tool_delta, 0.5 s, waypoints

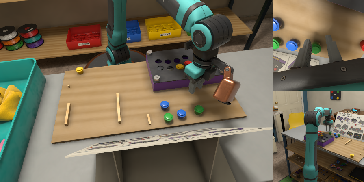R 188 514 454, 0 100 1, 81 0 59, 30. Camera 610, -4 75 66, 100 6 0

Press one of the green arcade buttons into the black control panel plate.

R450478527500499467500
